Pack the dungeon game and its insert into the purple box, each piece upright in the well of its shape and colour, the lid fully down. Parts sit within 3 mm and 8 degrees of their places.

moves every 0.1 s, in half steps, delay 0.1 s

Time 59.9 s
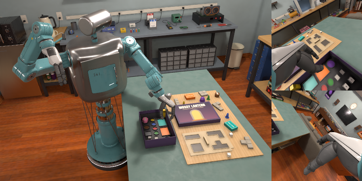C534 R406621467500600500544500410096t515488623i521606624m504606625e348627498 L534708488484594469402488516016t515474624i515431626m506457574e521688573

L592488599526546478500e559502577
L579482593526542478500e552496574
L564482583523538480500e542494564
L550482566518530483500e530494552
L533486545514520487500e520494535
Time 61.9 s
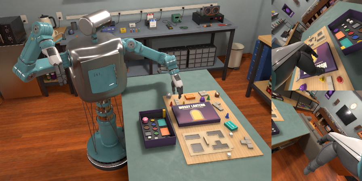C534 R406621468500600500544500410096t515488623i521606624m504606625e348627498 L554707541501600500460501592029t515484624i515423626m506456574e543685630

L488510551501536502500
L491510552500536500500
L491510552500536500500
L491508552501536502500
L489508553501538502500
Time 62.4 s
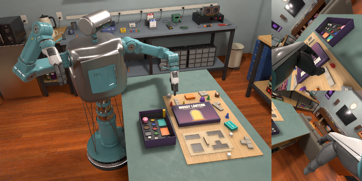C534 R406621468500600500544500410096t515488623i521606624m504606625e348627498 L551709555500600499492501600029t515484624i515423626m506456574e542680647

L489508553500538500500
L489510553502536499500
L491510552502536499500
L491510552503536501500
L491512549503536501500
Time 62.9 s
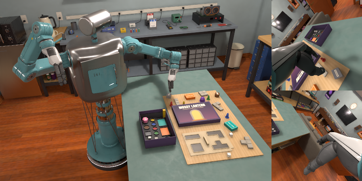C534 R406621468500600500544500410096t515488623i521606624m504606625e348627498 L549711569500600499526501597029t515484624i515423626m506456574e536683655

L490516543500534500500
L492526530500524500500
L495534519503512501500
L498526508503504501500
hold
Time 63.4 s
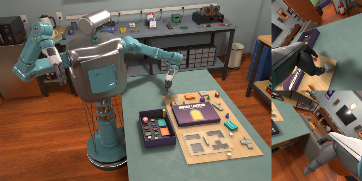C534 R406621468500600500544500410096t515488623i521606624m504606625e348627498 L547717577500600500546500589029t515484624i515423626m506456574e531686659

hold
hold
L503520501500494500500
L504542502500488500500
L501550502500486500500
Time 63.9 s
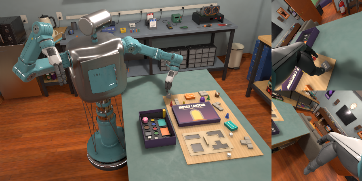C534 R406621467500600500544500410096t515488623i521606624m504606625e348627498 L547721577500600500543500590029t515484624i515423626m506456574e530687659

L500544500500490500500t500496500i500503500
L500540500t500491500i500509500
L500536500t500497500i500503500
L500520500t501493499i501507499m500500498
Lt500497500i500505500m499500500
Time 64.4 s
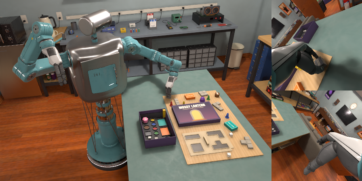C534 R406621468500600500544500410096t515488623i521606624m504606625e348627498 L547731577500600500538500592021t515478624i515428626m506456574e526691660

Lt500497500m500500501
L500500500i500503499m500500501
Lt501492498i501508497m500500498
Lt501486496i502514496m500500497
Lt501485496m500500497
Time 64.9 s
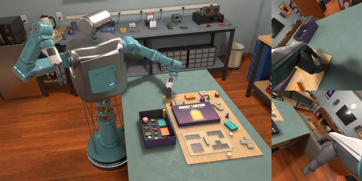C534 R406621468500600500544500410096t515488623i521606624m504606625e348627498 L547732577500600500538500592016t515476624i516432625m506456573e526691660

L500484500t501485497i502514497m500500497
L500456500m500500497
L501430497m500500497
L498416492i501514496m500500497
L489426469498496501500
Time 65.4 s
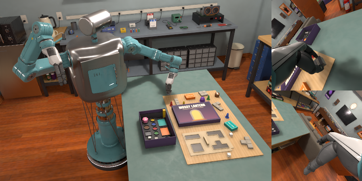C534 R406621468500600500544500410096t515488623i521606624m504606625e348627498 L547721577500600500538500593015t515475624i516432625m506456568e528689660

L479450436498488504500m500500497
L469474411499484505500
L465490400497482506500t501485496m500500497
L461498398495482507500
L457502398495482507500
